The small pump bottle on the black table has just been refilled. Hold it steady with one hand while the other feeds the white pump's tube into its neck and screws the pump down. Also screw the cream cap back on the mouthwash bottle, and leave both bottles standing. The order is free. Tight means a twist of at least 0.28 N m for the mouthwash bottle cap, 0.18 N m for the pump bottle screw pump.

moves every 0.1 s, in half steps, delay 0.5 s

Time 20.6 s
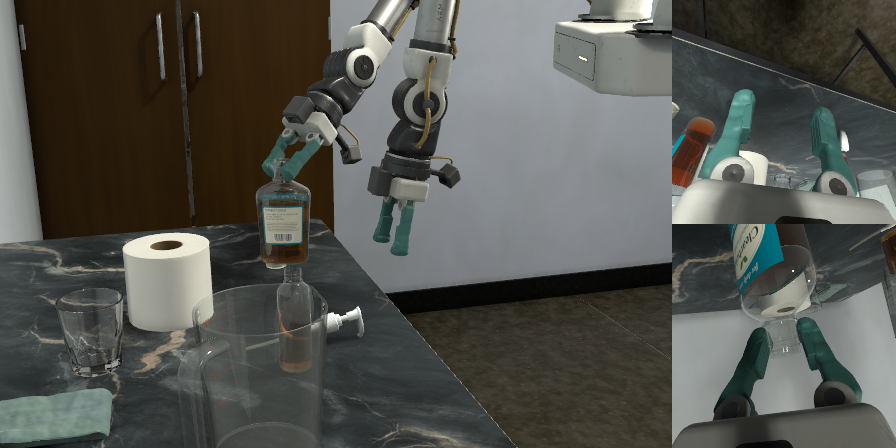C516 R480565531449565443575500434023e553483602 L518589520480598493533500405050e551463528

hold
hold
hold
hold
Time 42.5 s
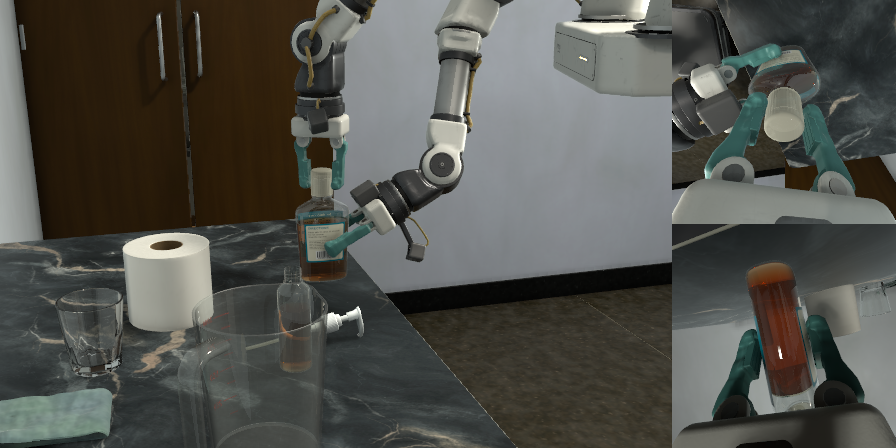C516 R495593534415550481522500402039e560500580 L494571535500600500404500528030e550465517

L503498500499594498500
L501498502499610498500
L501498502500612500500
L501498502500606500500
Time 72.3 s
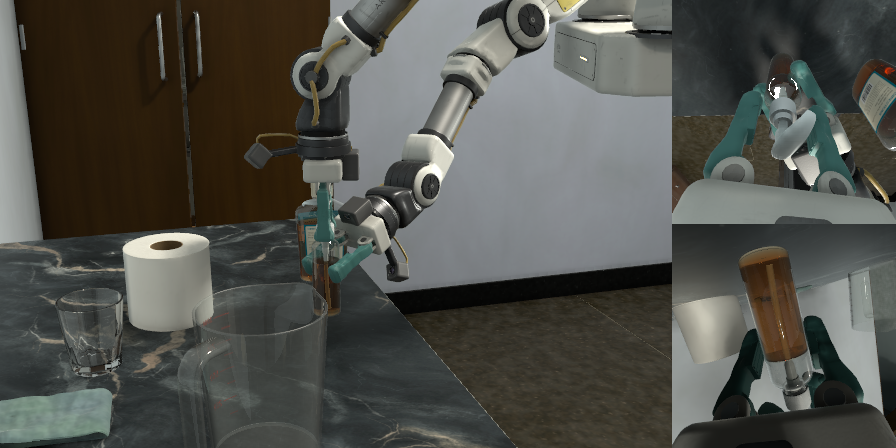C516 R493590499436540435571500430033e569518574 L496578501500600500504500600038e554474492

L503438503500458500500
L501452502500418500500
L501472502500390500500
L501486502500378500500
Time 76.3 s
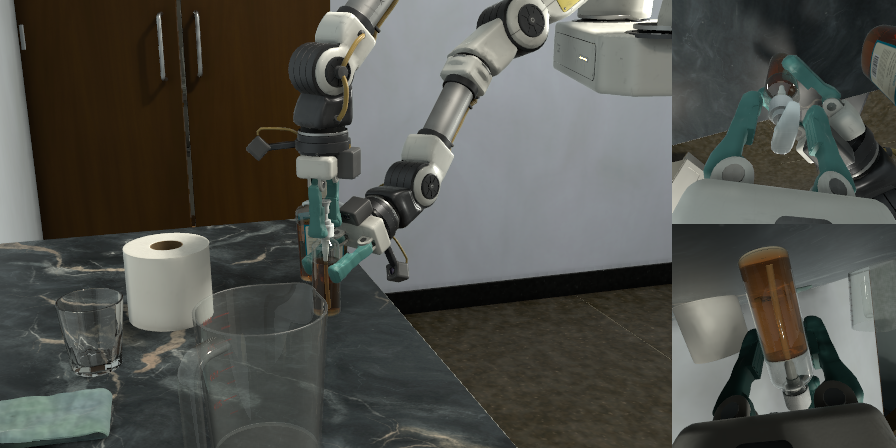C516 R493590499436540435571500430033e569518574 L496578501500600500534500594038e547473531

hold
L501496502
hold
hold
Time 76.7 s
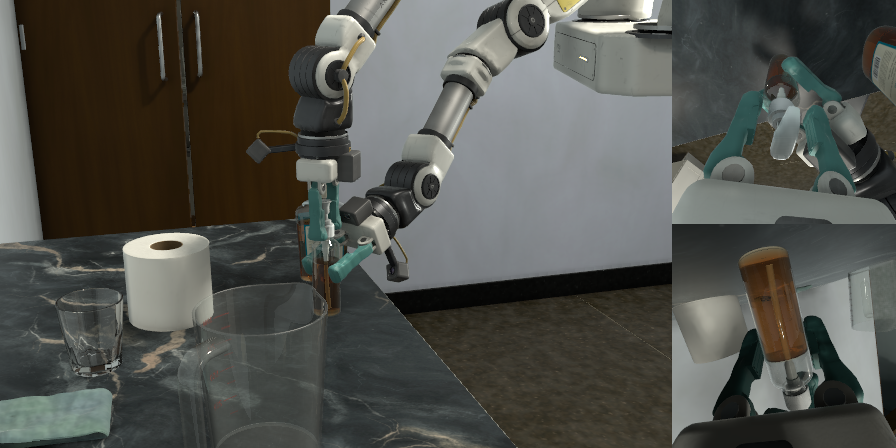C516 R493590499436540435571500430033e569518574 L496578501500600500535500594038e547474531

L503496503500506500500
L503496503500530500500
L501496502500560500500
L501496502501590502500
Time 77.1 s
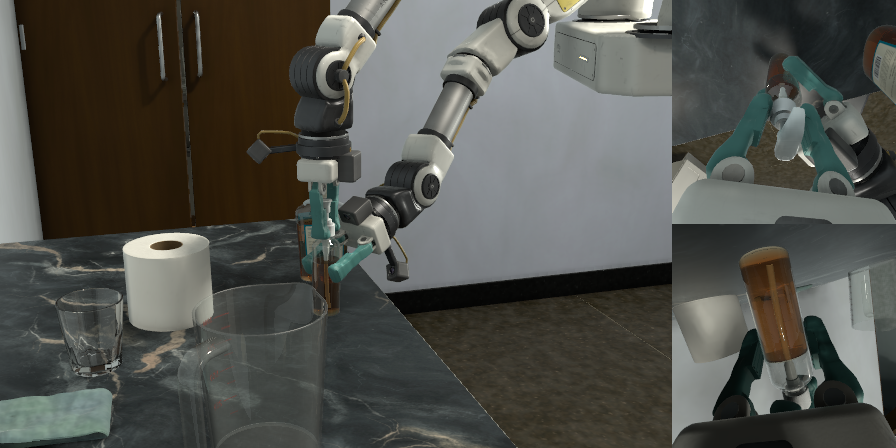C516 R493590499436540435571500430033e569518574 L496578501500600500534500594021e547474531

L501498502501608502500
L501498502501618502500
L501498502500622500500
L501498502501624502500
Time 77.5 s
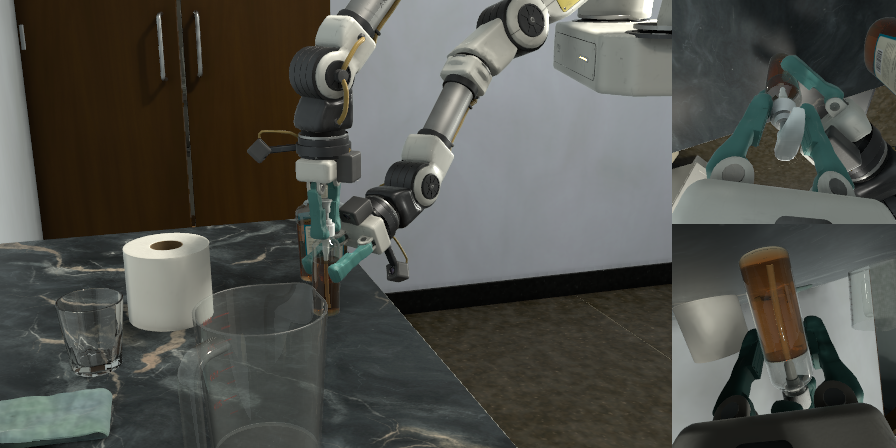C516 R493590499436540435571500430033e569518574 L496578501500600500545500589021e547474531

L501498502501620502500
L501498502501620502500
L500498503500620503500
L500498503503622503500
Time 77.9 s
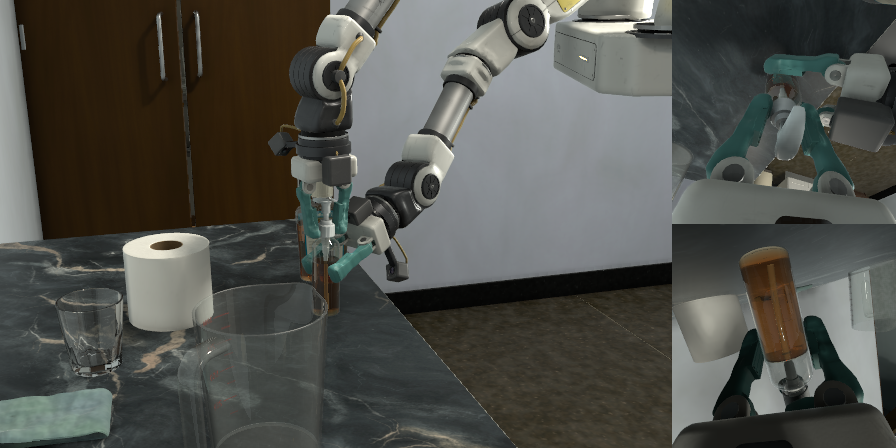C516 R493590499435540435571500430033e569518574 L496579501501600500596499527021e547472525

L500498503503624503500
L500498503503622503500
L500498503503622503500
L501498504504622502500
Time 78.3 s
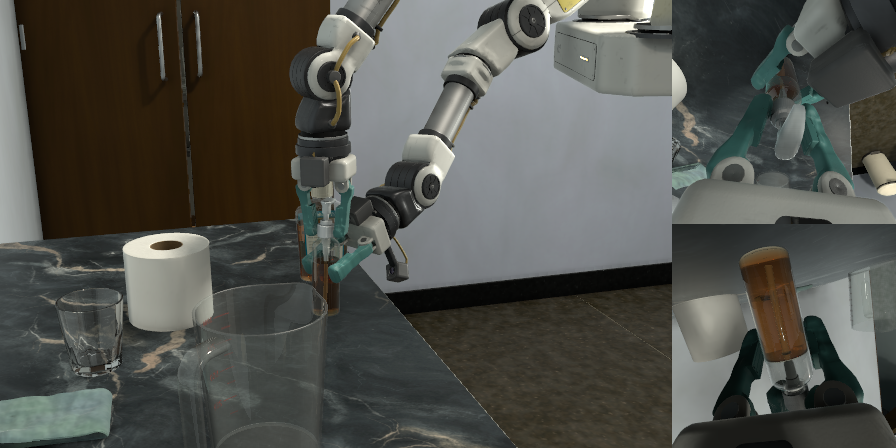C516 R493590499435540435571501430033e569518574 L496579501501600499587498450021e548470520

L503496503503616500500
L503496503503604500500
L503496503503588500500
L503496503503568500500
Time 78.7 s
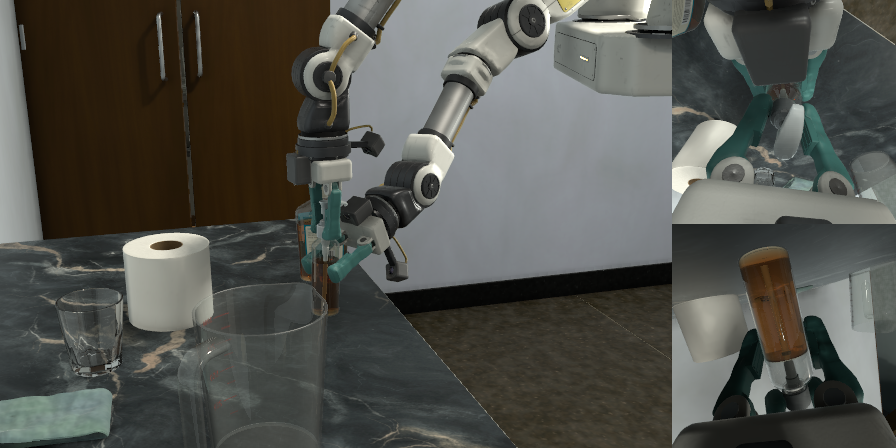C516 R493590499435541435571501430033e569518574 L496579501501600498532498405021e548469516

L504496505503554500500
L504496505502540499500
L504496505502532499500
L503496503502524499500
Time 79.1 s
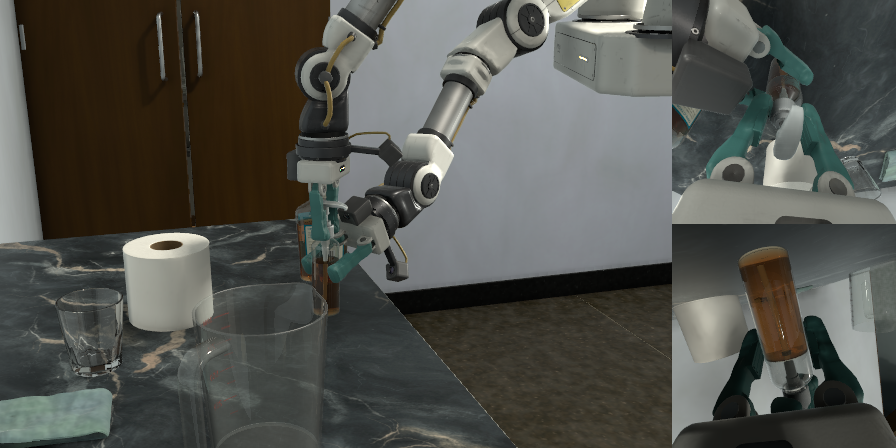C516 R493590499436541435571500430033e569517574 L496579501500600499460499408021e549469510

L503496503502518499500
L504496505502512499500
hold
hold
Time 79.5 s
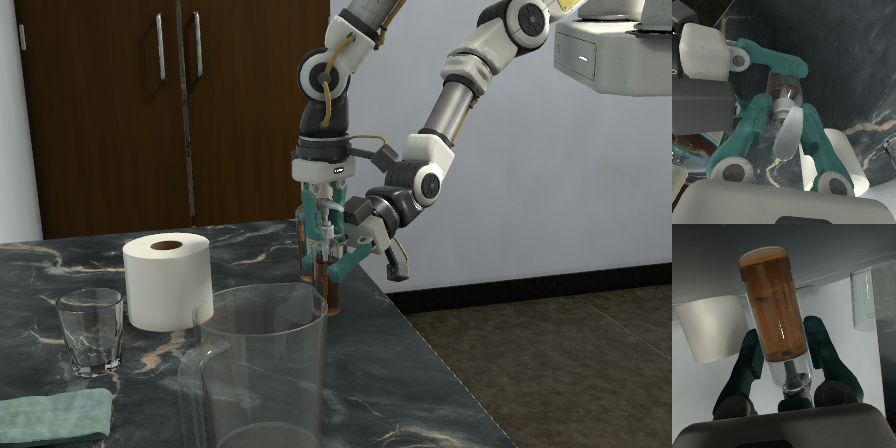C516 R493590499435541436570500429033e569517574 L495579501499600499432499427021e550469507

R503496503500500500500 L501498502500500500500
hold
hold
hold
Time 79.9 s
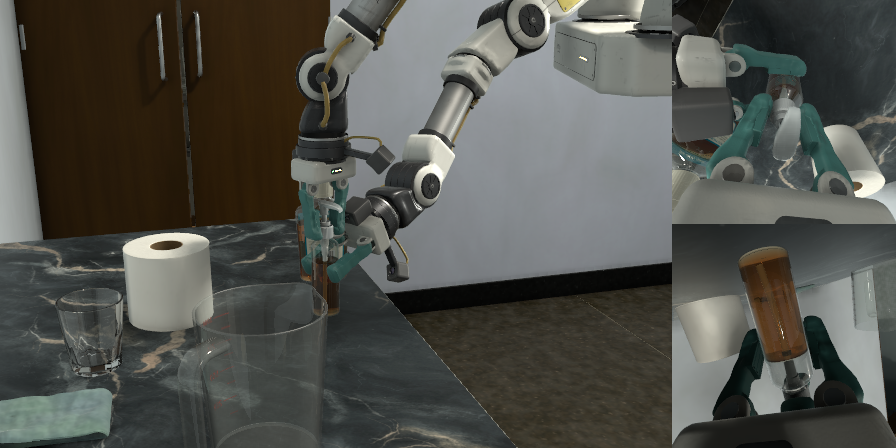C516 R493590499435540436570500428033e569518574 L495579501499600499426499433021e550469506

hold
R504496502498500501539 L503498500500500500519
hold
hold
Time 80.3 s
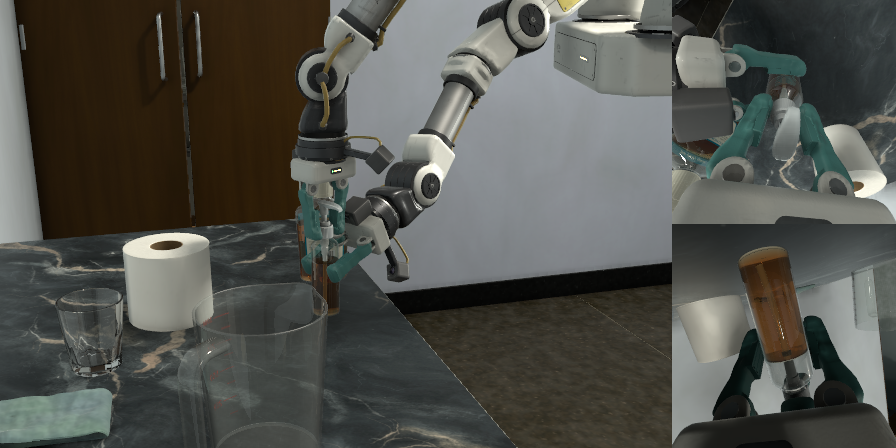C516 R493590499435540436570499428033e569518574 L495579501500600500425499433021e550470506

hold
hold
hold
hold
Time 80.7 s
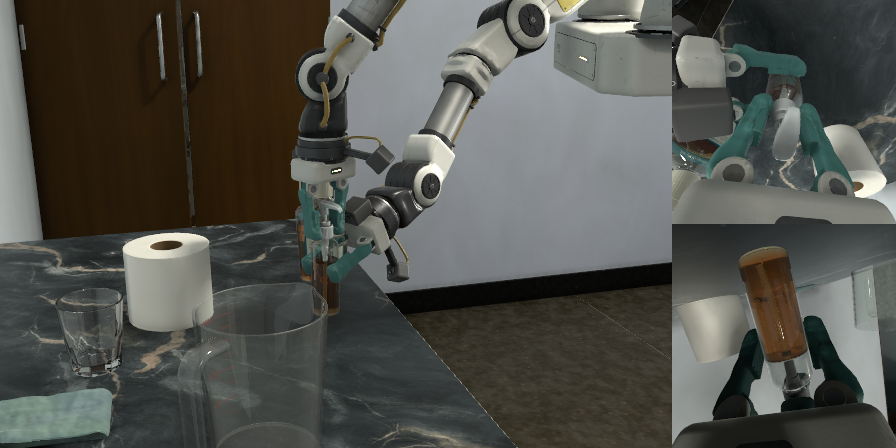C516 R493590499434540436570499428033e569518574 L495579501500600500425500433021e550470506

hold
L503496503
hold
R508496506500498500500 L503490503
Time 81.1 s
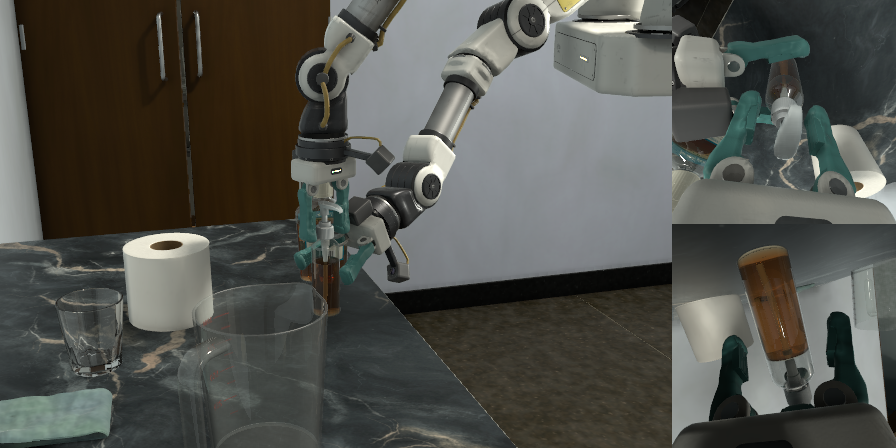C516 R493590499434540436570499428072e569518574 L495579501500600500425500433040e550470506

R517492514501496502500 L503476503500502500500
R533484529 L503454503
R550476549500498500500 L504426502
R559472560 L504416502
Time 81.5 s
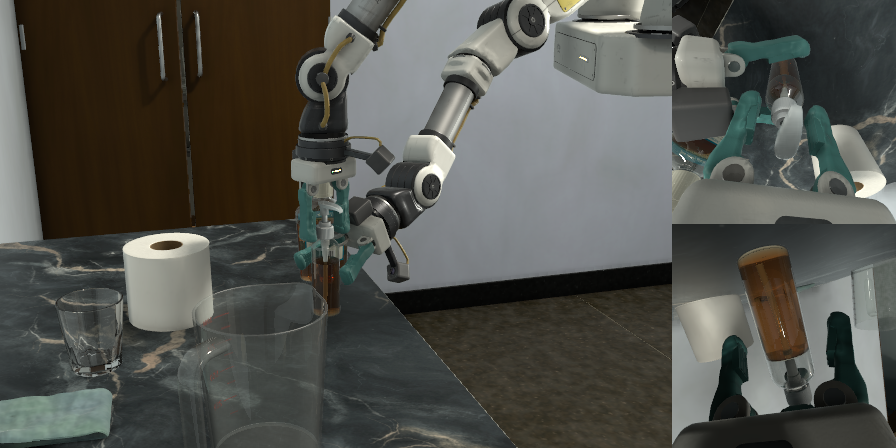C516 R493590499434540436570499428072e569518574 L495579501500600500425500433040e550469506

R555474558 L503418503
R541482541 L503440503
R521490521 L501468502
hold
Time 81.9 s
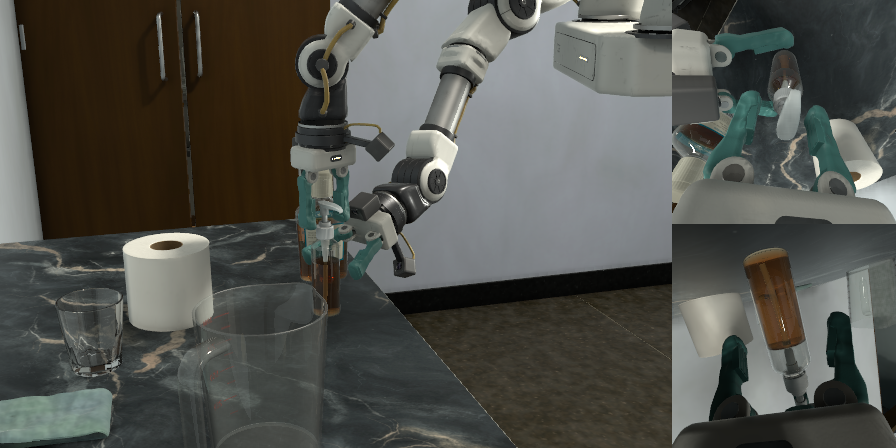C516 R498588504435540435571500430072e564506576 L496571501500600500425500434040e552464506

hold
R501498502
hold
hold
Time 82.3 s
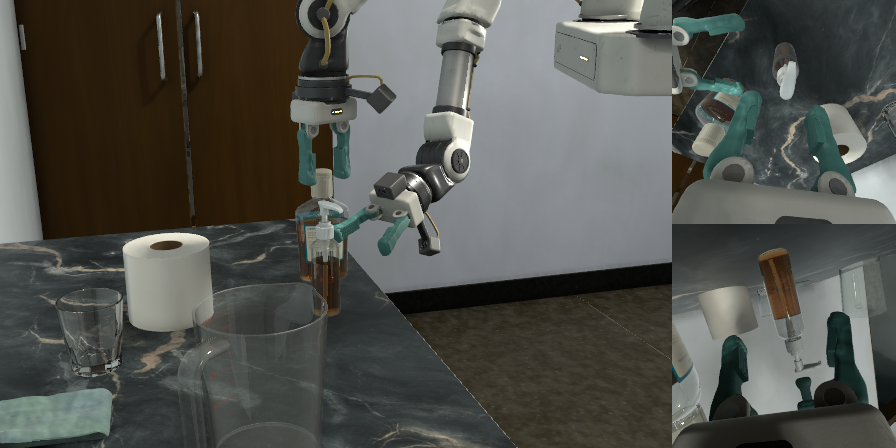C516 R507585512436540435571500430072e560495578 L496559501500600500425499434040e556456506

hold
hold
hold
hold
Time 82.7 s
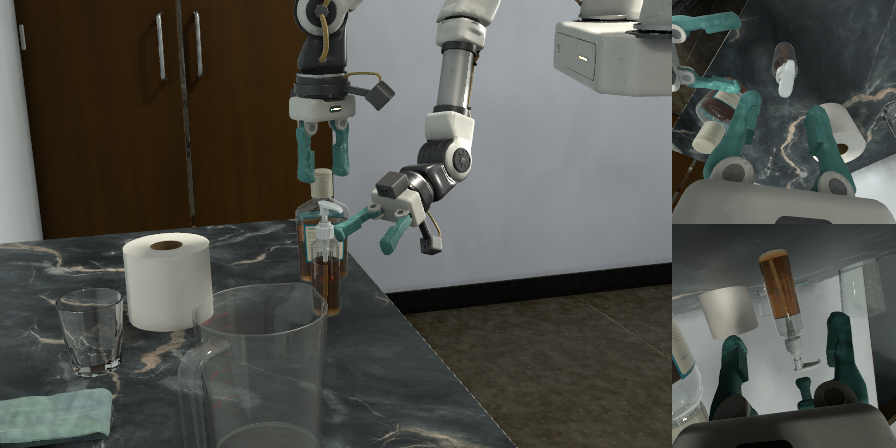C516 R507585512436540435571500430072e560495579 L496560501500600500425500434040e556456506

hold
hold
hold
hold
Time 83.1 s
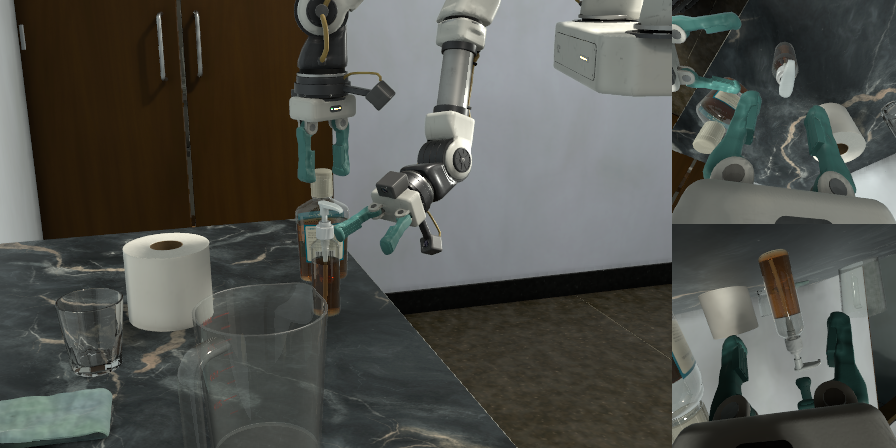C516 R507585512436540435571500430072e560495579 L496560501500600500425500434040e556457506

hold
hold
hold
hold
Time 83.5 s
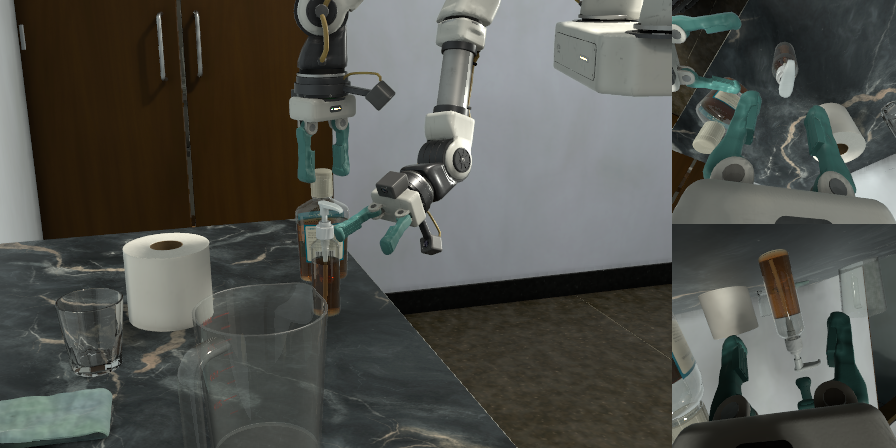C516 R507585512436540435571500430072e560495579 L496560501500600500425500434040e556457506

done
